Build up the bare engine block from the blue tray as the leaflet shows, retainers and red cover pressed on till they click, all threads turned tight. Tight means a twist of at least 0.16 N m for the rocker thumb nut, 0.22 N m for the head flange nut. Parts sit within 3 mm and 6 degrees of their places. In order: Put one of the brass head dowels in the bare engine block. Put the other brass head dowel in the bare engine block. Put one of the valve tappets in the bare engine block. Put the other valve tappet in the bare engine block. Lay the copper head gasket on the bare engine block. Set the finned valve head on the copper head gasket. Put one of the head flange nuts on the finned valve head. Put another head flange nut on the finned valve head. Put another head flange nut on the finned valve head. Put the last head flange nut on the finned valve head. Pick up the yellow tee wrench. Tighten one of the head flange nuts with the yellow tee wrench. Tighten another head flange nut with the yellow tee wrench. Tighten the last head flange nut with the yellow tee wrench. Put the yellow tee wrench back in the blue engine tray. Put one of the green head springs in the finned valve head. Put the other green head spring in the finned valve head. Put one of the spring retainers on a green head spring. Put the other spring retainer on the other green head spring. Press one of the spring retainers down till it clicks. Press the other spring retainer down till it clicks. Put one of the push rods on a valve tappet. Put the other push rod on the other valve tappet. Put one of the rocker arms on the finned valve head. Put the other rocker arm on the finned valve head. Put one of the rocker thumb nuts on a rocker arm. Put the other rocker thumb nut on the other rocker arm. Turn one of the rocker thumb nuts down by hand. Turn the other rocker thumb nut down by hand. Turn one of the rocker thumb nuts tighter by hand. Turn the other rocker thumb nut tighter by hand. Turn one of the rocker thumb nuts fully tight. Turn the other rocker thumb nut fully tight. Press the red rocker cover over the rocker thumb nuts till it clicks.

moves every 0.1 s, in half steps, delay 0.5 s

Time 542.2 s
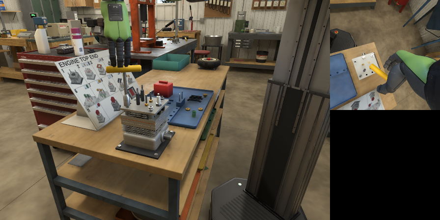C525 R470523401484582556519558421059t515510624i521584625m504584625r488585622e527478434

R496504495487532511500
R498502494486532509500
R498500494484532509500
R497500497484532509500
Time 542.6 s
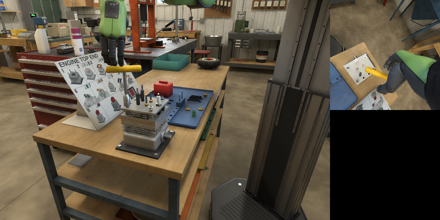C525 R469524400491585552492551414059t515510624i521584625m504584625r488585622e529483436

R497500497483532507500
R499500496483532507500
R499498498482530508500
R499496498481530506500
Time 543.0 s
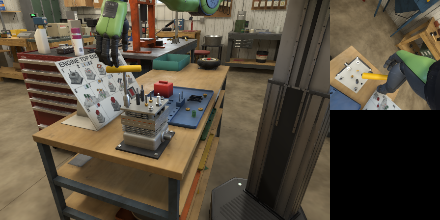C525 R469524399496589545471542414059t515510624i521584625m504584625r488585622e531488438

R501494497481530506500
R501492497481530506500
R501492497478528505500
R501490497478528505500
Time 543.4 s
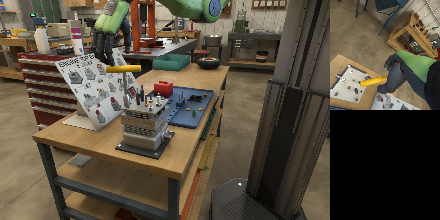C525 R468524397500594534449529419059t515510624i521584625m504584625r488585622e534493441

R502490499478528505500
R503490501480524504500
R502490499484518503500
R502494499490512501500
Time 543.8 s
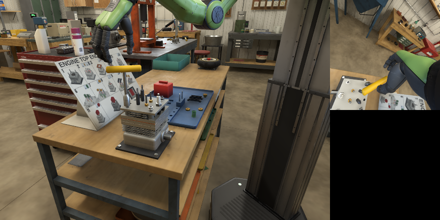C525 R468523396502599517429513431059t515510624i521584625m504584625r488585622e538500444

hold
hold
R502500499500500500500
hold
